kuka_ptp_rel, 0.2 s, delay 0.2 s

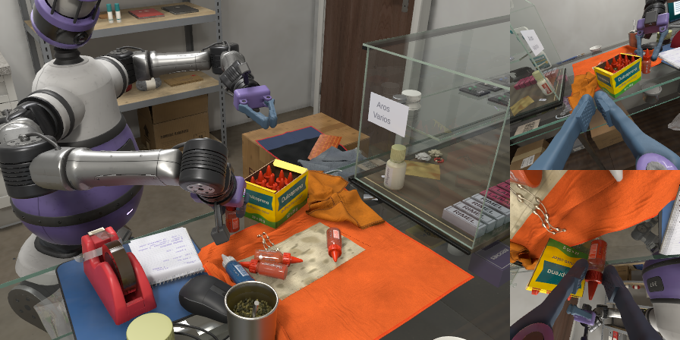R joints 109 50 -105 50 -40 96 95, 583 -384 56, -1 65 -76, -100 0 1, 21. L joints 93 22 -84 93 -130 26 43, 599 -98 114, 57 -80 -21, -81 -58 0, 2. Torso joints 115. Camera 806 -1128 564, -20 85 -48, 97 22 -1

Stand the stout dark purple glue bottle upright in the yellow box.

R: GRIP(32.5)
L: GRIP(6.0)
